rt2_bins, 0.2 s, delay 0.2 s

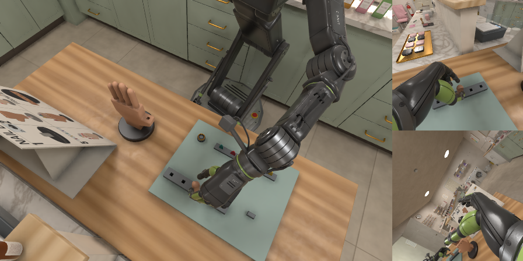R 521 -299 341, 32 93 17, 94 -33 5, 96, tips 15 -12 123, 21 106 124, 4 106 125, -13 107 122, -28 104 102. L 689 359 89, 10 -50 -86, -98 -21 0, 14, tips 16 -26 124, 15 -67 125, 7 -43 73, -10 -40 66, -21 -39 59. Base. Camera 806 459 643, -36 -33 -87, -69 72 1

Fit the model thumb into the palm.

0 128 128 128 128 128 128 0 128 128 128 128 128 128 128 128 128 128 128 128 128 128 128 128 128 125 128 128 128 214 128 128 128 128 128 128 128 128 128 128 128 128 128 128 128 128 128 128
